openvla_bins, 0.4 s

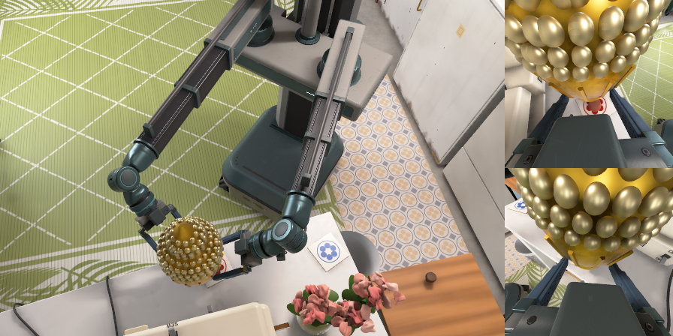R -198 215 1109, 54 78 32, -68 62 -39, 80. L -93 247 1091, -76 37 54, -6 -86 50, 80. Camera 1170, 2 -51 -86

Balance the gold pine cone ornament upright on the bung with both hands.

158 121 133 128 128 128 255 158 121 133 128 128 128 255
